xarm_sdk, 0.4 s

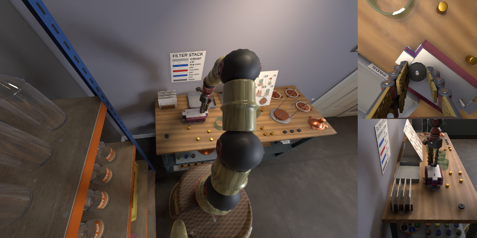R 569 -225 117, 0 0 -100, -46 89 0, 33. Base. Camera 45 164 925, 52 -19 -83, -34 -94 0
arm.set_servo_cartesian([569.2, -224.6, 117.5, 179.9, 0.1, -152.8])
arm.set_gripper_position(211)
base.move(0.0, 0.0, 0.0)

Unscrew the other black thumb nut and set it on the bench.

arm.set_servo_cartesian([569.0, -223.9, 117.7, 179.9, 0.0, -101.3])
arm.set_gripper_position(174)
